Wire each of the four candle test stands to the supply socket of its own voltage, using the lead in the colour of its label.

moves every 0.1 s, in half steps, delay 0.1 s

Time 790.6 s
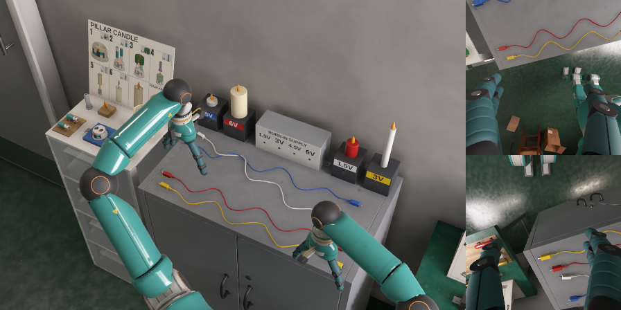C546 R548834458499600500432499573126t500425646i512574647m488574647e592787397 L459792525499600500568501427126t500575645i512426647m488426647e413760473

hold
B501501501
B503505503
B506510507
B509515511
B512520514
B514524517
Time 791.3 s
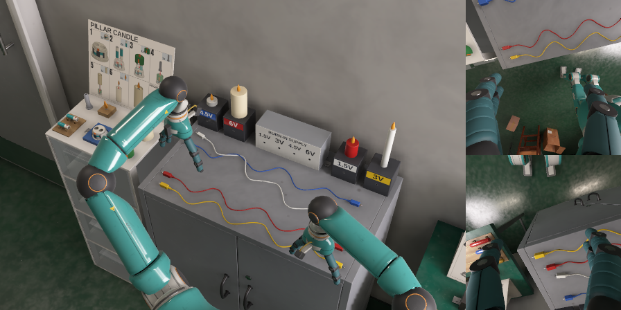C546 R546834462499600500431499572126t500425646i512574647m488574647e591787403 L457792528499600500569501428126t500575645i512426647m488426647e410760476

B516528519
B518531521
B519534523
B520536525
B521537526
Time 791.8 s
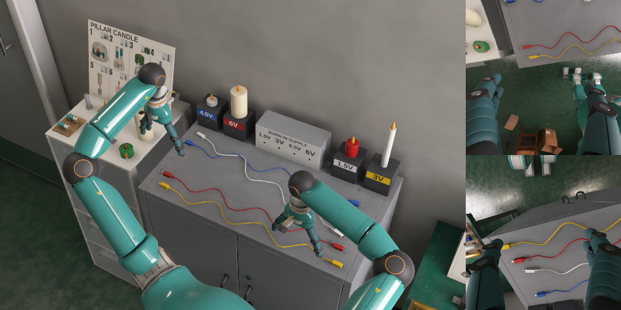C546 R534834486499600500425499566126t500425646i512574647m488574647e584787429 L440792544499600500575501433126t500575645i512426647m488426647e398760488

B522537526
B522537526
B521537526
B520536525
B519533523
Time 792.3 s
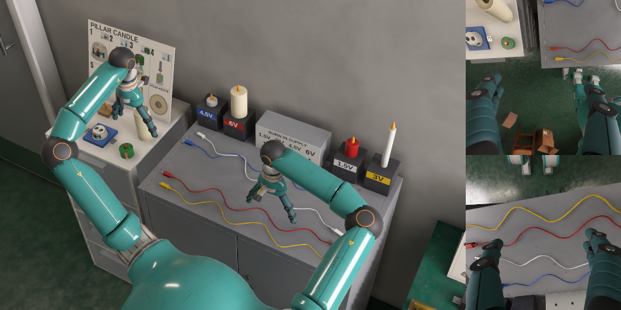C546 R517834514499600500419499559126t500425646i512574647m488574647e572787462 L417792563499600500581501441126t500575645i512426647m488426647e381760502

B517530521
B515527519
B514523517
B511519513
B508514510
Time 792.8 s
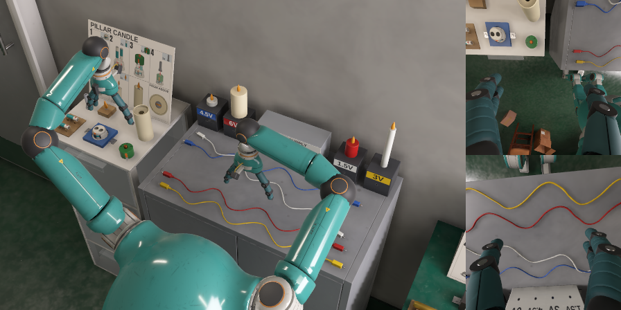C546 R503834532499600500415499553126t500425646i512574647m488574647e560787487 L400792574499600500585501447126t500575645i512426647m488426647e367760512

B505509506
hold
hold
hold
hold
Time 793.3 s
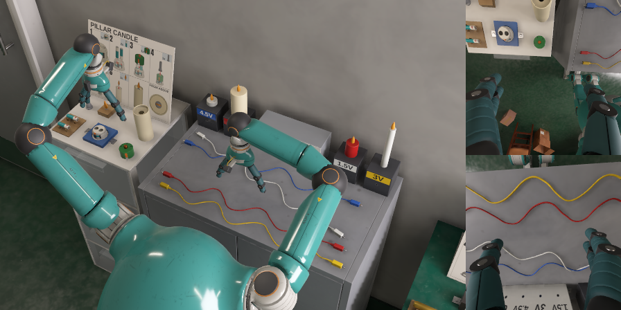C546 R497834539499600500414499550126t500425646i512574647m488574647e557787493 L393793578499600500586501449126t500575645i512426647m488426647e363760515

hold
R506500502500502500500t500502500i500498500m500498500 L512506503500498490500t500497500i500503500m500503500
R514498501500506498500t500511500i500489500m500489500 L528512501501498480500t500489500i500511500m500511500
R522498503500508498500t500512500i500488500m500488500 L548518502501496468500t500488500i500512500m500512500
R526496503500510498500t500510499i500489499m500489499 L564520503502494458500t500490500i500511500m500511500
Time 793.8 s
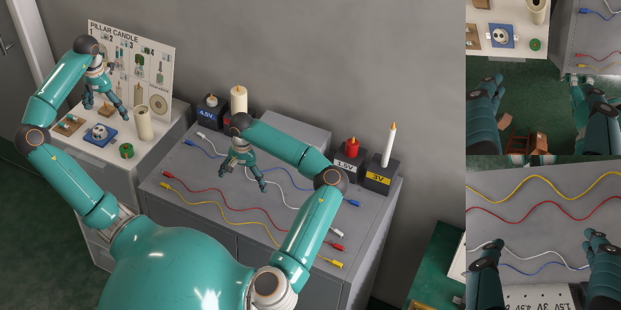C546 R499834539500600500415500552123t500429646i512569647m488569647e557787492 L396794578506600500586495450122t500571646i512431647m488431647e361762515

R532496503500514498500t500507499i500490499m500490499 L580516499498492450500t500493500i500511500m500511500
R536496504500514498500t500506500i500489500m500489500 L590508494494490448500t500494500i500511500m500511500
R538496502500514498500t500506500i500488500m500488500 L597498488488490445500t500494500i500511500m500511500
R538496502502516498500t500506500i500487500m500487500 L599488482484490445500t500494500i500511500m500511500
R538496502502516496500t500508500i500488500m500488500 L599478478480492445500t500493500i500511500m500511500
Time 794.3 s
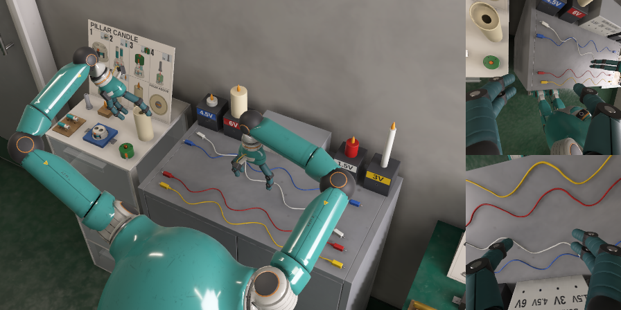C546 R508833540501600500421501562091t500443646i512551647m488551647e562787489 L419797577549587499579456458091t500557646i512449647m488449647e354771517

R538494502500514496500t500508500i500488500m500488500 L595470474476492447500t500492500i500511500m500511500
R536494500500514498500t500509500i500488500m500488500 L591462470472492451500t500491500i500512500m500512500
R536496500500516498500t500509500i500488500m500488500 L590454466468494453500t500491500i500512500m500512500
R538496498500516498500t500509500i500495500m500495500 L586448464464494454500t500491500i500506500m500506500
R538496498500516498500t500510500i500495500m500495500 L580446463460496458500t500491500i500506500m500506500
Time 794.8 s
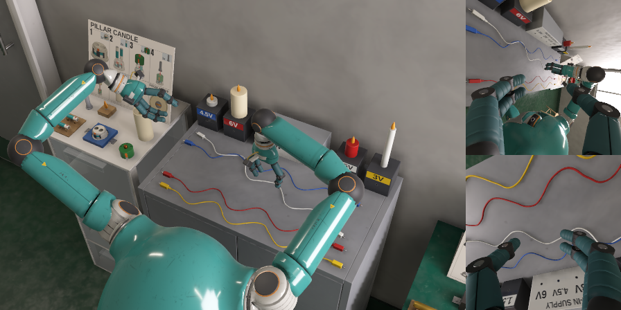C546 R517831540503600500430502572064t500454646i512535647m488535647e566786485 L444789570581558489554420476065t500547646i512464647m488464647e352777521

R536496498500514498500t500512500e517490479 L574442461458498462500t500489500
R536498498500514498500t500502500e515490481 L568440461455498466500t500496500i500501500m500501500
R536496496500516498500t500511498i500489498m500489498e517496481 L562442463453498470500t500492498i500508498m500508498
R538498496500516498500t500503500i500499500m500499500 L558444462449500474500t500496500i500501500m500501500
R538498496500516500500t500512498i500493499m500493499 L551446466447500478500t500493499i500505499m500505499
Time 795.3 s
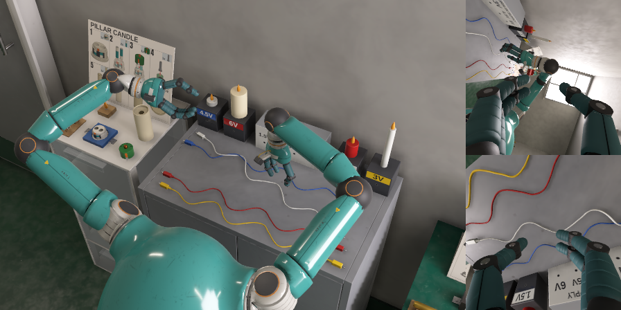C546 R528830539505600500443503582042t500467645i512526646m488526646e571785480 L466771558596516476520404518044t500534646i512472647m488472647e353783528

R536496496502516500500t500500501i500505501m500505501 L547450470447500480500t500486497i500509498m500509498
R536496494502516498500 L545454474447500484500t500499500i500498500m500498500
R536498494500516498500 L543460478444500488500
R536498494500516500500t500499500i500502500m500502500 L541466484444500492500
R536498492500516500500 L539472488444500496500
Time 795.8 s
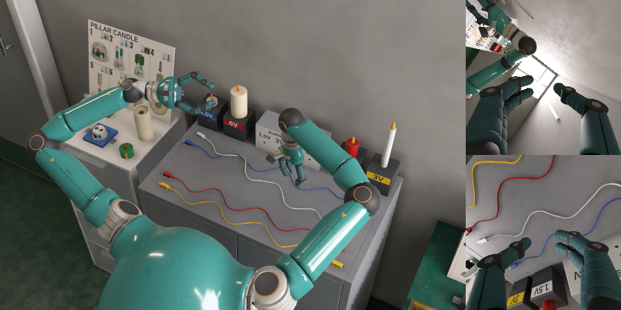C546 R537830538506600500454503589038t500472646i512527647m488527647e575785475 L478758550596490476506419559030t500524644i512477646m488477646e357790538

R536498490500516498500 L536480494444498498500
R536498490500516498500 L534486497444496500500
R536498492500516500500 L532494503444496504500
R534500491500516500500 L530500507446494506500
R528500491500514500500 L522506509454494504500
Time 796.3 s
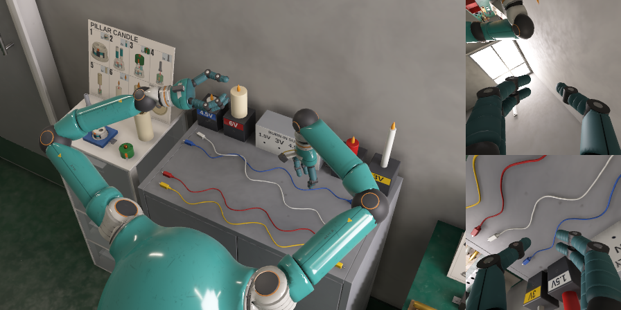C546 R548829535506600499470503595039t500471645i512528647m488528647e579786470 L489752549597477488503464593039t500528645i512472646m488472646e363792545

R520498493500510500500 L514508509464494504500
R516498495500508500500 L511510513470494505500
R518500495500508498500 L512508511472494505500
R518500495500508498500 L511514513472494505500
R518500495500508500500 L509516514470494505500
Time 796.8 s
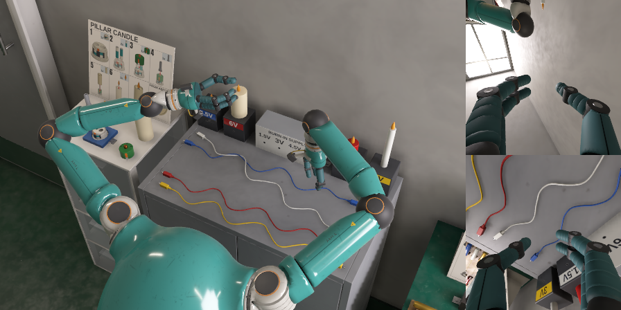C546 R554829533507600498480503598039t500471645i512528647m488528647e582786467 L494753551598479501498498600039t500529645i512472646m488472646e364785543

R518500493502508500500 L507520516470492505500
R520500491502510500500e507494484 L507524520468490507500e502484494
R526500489500514500500 L509532528458486510500e506488498
R530500489500516500500 L507544534449482512500e506492502
R533500487500516500500 L502550538447480512500e506500506
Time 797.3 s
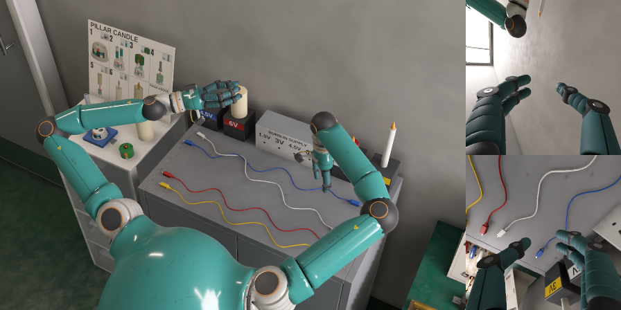C546 R559829532507600498487502599039t500471645i512528647m488528647e584785463 L496758556598486513491525596039t500529645i512472646m488472646e365780541

R531500487500516500500 L496552540449480512500e508506508
R531504487500518500500 L490556542449478512500e504510508
R531502487500516500500 L484556539449474512500
R529502487500516500500 L480560537451474512500
R529502487500516500500 L477564533451474512500
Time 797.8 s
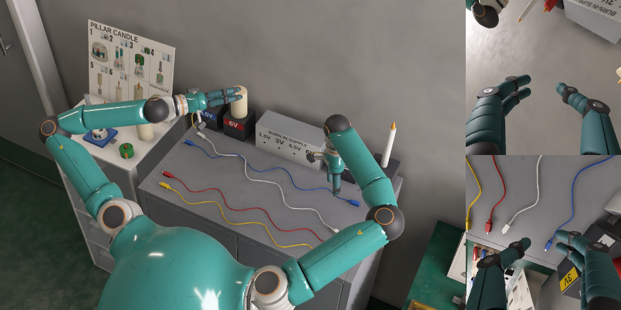C546 R568829528506600497503502600039t500471645i512528647m488528647e586786458 L495772567594508534469563571039t500529645i512472646m488472646e366781543

R527502487500516500500 L471566531451472514500
R526502489502516502500 L467566523453470514500
R524502489502516502500 L465568517453470516500
R524500489500516500500 L462568510453470516500
R522500491500516500500 L456568506455470518500
